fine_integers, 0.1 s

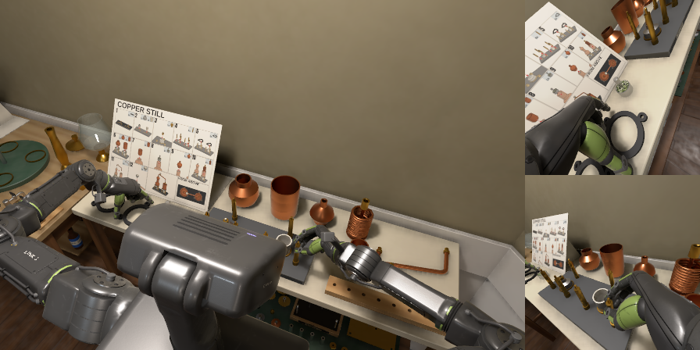R 459 -19 98, -13 70 -70, 97 22 5, 4, tips 17 37 123, 25 57 125, 3 56 125, -10 43 56, -22 42 51. L 437 539 35, 0 1 -100, -84 54 0, 72, tips 15 12 123, 15 -106 124, 6 -44 75, -10 -40 66, -21 -39 60. Base. Camera -141 -159 909, 69 29 -67, 39 -92 1
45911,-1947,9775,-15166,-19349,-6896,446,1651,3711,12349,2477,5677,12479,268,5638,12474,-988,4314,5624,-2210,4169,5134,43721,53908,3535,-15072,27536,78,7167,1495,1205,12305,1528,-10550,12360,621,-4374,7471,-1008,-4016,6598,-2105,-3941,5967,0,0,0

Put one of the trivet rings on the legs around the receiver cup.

45763,-1970,8590,-15214,-19304,-6787,0,1823,6563,11014,1994,4006,11757,537,4064,11581,-997,4330,5602,-2105,4082,5100,43759,53894,3514,-15075,27544,82,7142,1501,1191,12301,1524,-10568,12353,624,-4373,7461,-1015,-4028,6523,-2074,-3942,5986,-2,4,-1
